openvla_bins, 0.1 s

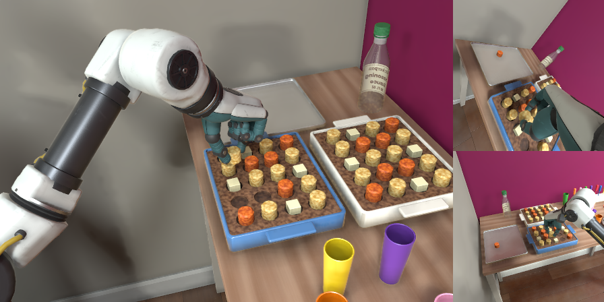R 11 0 653, 9 78 61, 73 -47 50, 8, tips 15 31 124, 16 63 125, 7 45 63, -10 42 56, -22 42 51. Base. Camera 487, -8 -78 -61

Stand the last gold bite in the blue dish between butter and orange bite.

129 136 120 128 127 127 0 128 128 128 128 128 128 128 128 128 128 128 128 128 128 128 128 128 128
